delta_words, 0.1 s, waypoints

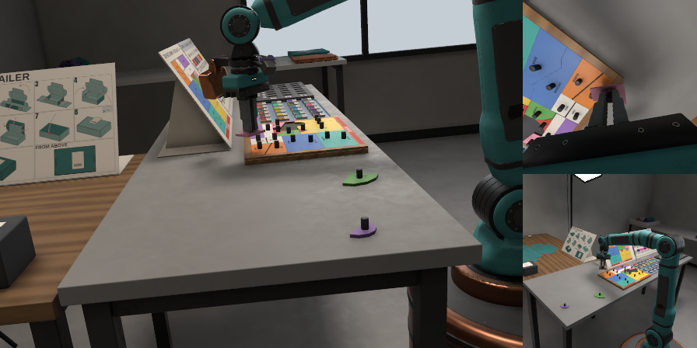R -48 243 1173, 0 100 -1, -60 -1 -80, 11. Camera 331, -3 30 96, 100 9 0

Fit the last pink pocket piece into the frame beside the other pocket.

R right 45 away 133 tipaway 1 ccw 19 close 11
